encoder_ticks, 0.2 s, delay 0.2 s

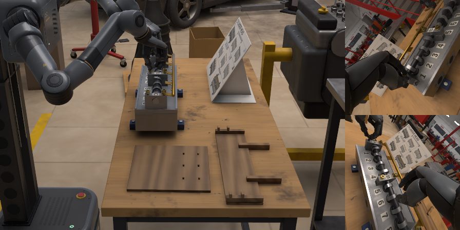R joints 32 50 -21 126 60 -84 16, 540 -139 229, -1 0 -100, 78 63 -1, 21, tips 17 28 123, 25 66 124, 6 66 124, -13 40 66. L joints 47 79 -54 138 46 -61 52, 517 146 199, 9 6 -99, -90 42 -6, 3, tips 17 -37 122, 24 -56 124, 6 -57 124, -13 -42 57. Torso joints 676. Base. Camera 618 -1826 865, 0 89 -45, 100 1 0
2413,2619,1804,3476,2726,1095,2235,21,17,28,123,25,66,124,6,66,124,-13,40,66,2582,2951,1428,3614,2576,1355,2640,3,17,-37,122,24,-56,124,6,-57,124,-13,-42,57,676,0,0,2048

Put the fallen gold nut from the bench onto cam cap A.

2413,2619,1805,3477,2726,1095,2235,21,17,28,123,25,65,124,6,66,124,-13,40,67,2570,2946,1421,3612,2551,1363,2646,0,19,-51,117,23,-48,121,6,-48,120,-13,-41,57,676,0,0,2048
